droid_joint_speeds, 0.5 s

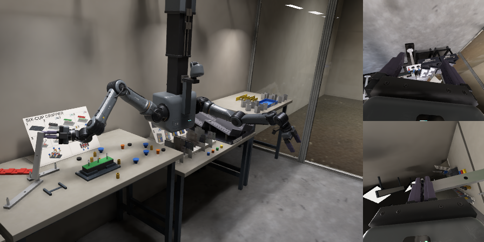R joints 8 132 -74 91 -55 -52 124, -6 -949 1098, -41 -91 11, 15 -18 -97, 10. L joints 78 8 -22 37 -17 -87 20, 807 307 978, 43 37 -83, -9 93 36, 94. Torso joints 252. Base. Camera 1464 -1425 1658, -67 68 -31, 70 71 5

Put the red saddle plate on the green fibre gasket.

[-0.04, 0.07, 0.24, 0.26, -0.69, 0.15, 0.40, 1.00, -0.01, 0.00, 0.00, 0.00, 0.00, 0.00, 0.00, 0.00, 0.002, 0.000, 0.000, 0.000]
